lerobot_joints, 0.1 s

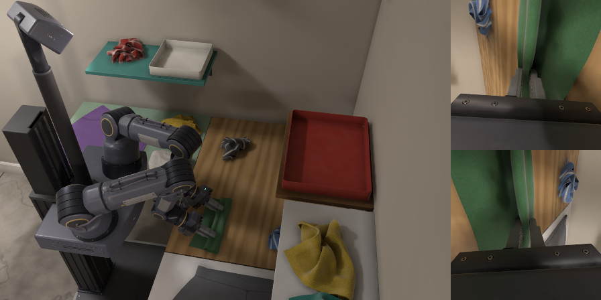R joints -23 86 4 115 -145 77 77, 444 -16 775, 82 -3 -57, 57 -3 82, 12. L joints -28 87 -24 123 14 -73 -77, 453 116 774, 82 -6 -57, -57 3 -82, 12. Torso joints 568. Base. Camera 681 -927 2154, -13 70 -70, 99 16 -2
{"right_j1.pos": -23.0, "right_j2.pos": 86.2, "right_j3.pos": 4.0, "right_j4.pos": 114.8, "right_j5.pos": -144.7, "right_j6.pos": 77.4, "right_j7.pos": 77.1, "right_grip.pos": 11, "left_j1.pos": -28.5, "left_j2.pos": 86.6, "left_j3.pos": -23.9, "left_j4.pos": 123.3, "left_j5.pos": 13.6, "left_j6.pos": -73.2, "left_j7.pos": -76.7, "left_grip.pos": 11, "t1.pos": 568.2, "forward.pos": 0.0, "left.pos": 0.0, "turn_left.pos": 0.0}

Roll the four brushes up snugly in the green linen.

{"right_j1.pos": -22.8, "right_j2.pos": 85.9, "right_j3.pos": 3.8, "right_j4.pos": 114.2, "right_j5.pos": -145.0, "right_j6.pos": 76.6, "right_j7.pos": 76.7, "right_grip.pos": 9, "left_j1.pos": -28.5, "left_j2.pos": 86.2, "left_j3.pos": -24.1, "left_j4.pos": 122.7, "left_j5.pos": 13.3, "left_j6.pos": -72.1, "left_j7.pos": -76.9, "left_grip.pos": 9, "t1.pos": 568.1, "forward.pos": 0.0, "left.pos": 0.0, "turn_left.pos": 0.0}
